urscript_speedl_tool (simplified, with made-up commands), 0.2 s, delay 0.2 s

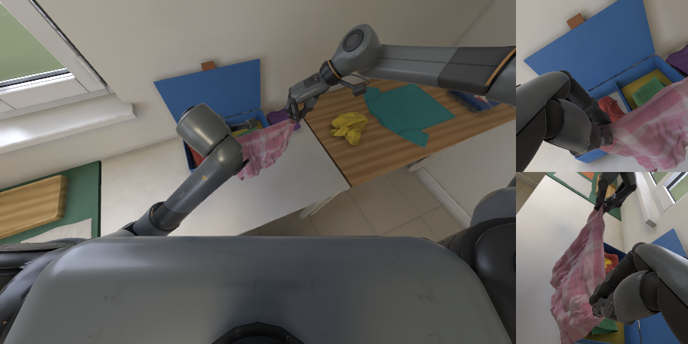R 129 417 411, 0 100 0, -100 0 -5, 0, tips 14 42 124, 24 49 124, 6 54 127, -13 48 121. L -93 428 322, 15 99 6, 38 0 -93, 0, tips 15 -40 124, 24 -52 125, 6 -49 124, -13 -47 121. Base. Head 0 63. Camera 746, 0 89 45, 100 0 0

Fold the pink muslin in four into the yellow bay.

right: speedl(in_tool([-0.002, 0.002, 0.012, -0.01, -0.01, 0.00]), a=5)
right: rq_move(255)
right: set_thumb([0.000, 0.000, 0.000])
right: set_index([0.000, 0.000, 0.000])
right: set_middle([0.000, 0.000, 0.000])
right: set_ring([0.000, 0.000, 0.000])
left: speedl(in_tool([0.000, -0.004, 0.008, 0.00, 0.00, 0.00]), a=5)
left: rq_move(255)
left: set_thumb([0.000, 0.000, 0.000])
left: set_index([0.000, 0.000, 0.000])
left: set_middle([0.000, 0.000, 0.000])
left: set_ring([0.000, 0.000, 0.000])
set_base([0.000, 0.000, 0.00])
set_head([0.00, 0.00])
